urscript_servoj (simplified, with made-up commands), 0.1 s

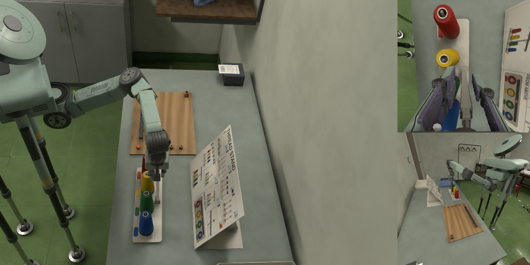R joints 13 116 87 86 66 105 10, 514 -421 998, 7 18 -98, 94 -35 0, 28. Torso joints 615. Base. Camera 230 -1210 2187, 33 58 -74, 91 -41 8
servoj([0.2278, 2.0330, 1.5178, 1.4970, 1.1502, 1.8407, 0.1828])
rq_move(195)
set_torso([0.615])
set_base([0.000, 0.000, 0.0000])

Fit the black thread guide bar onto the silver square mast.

servoj([0.0995, 2.0431, 1.4709, 1.6014, 1.1333, 1.8348, 0.1962])
rq_move(185)
